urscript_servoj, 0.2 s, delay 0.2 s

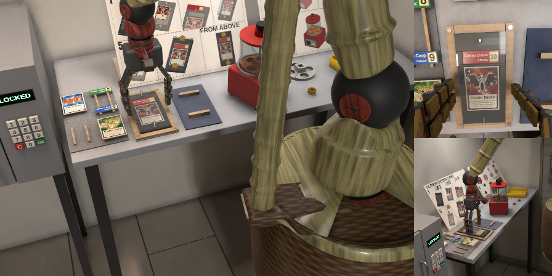R joints -44 22 31 91 0 36 32, 440 396 44, -1 0 -100, 21 -98 0, 95. Torso joints 244. Camera -567 368 775, 75 -10 -65, -13 -99 0
servoj([-0.7648, 0.3852, 0.5344, 1.5920, 0.0060, 0.6300, 0.5521])
rq_move(71)
set_torso([0.244])

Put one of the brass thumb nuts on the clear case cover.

servoj([-0.7152, 0.1848, 0.5396, 1.7625, 0.0060, 0.6546, 0.4064])
rq_move(148)
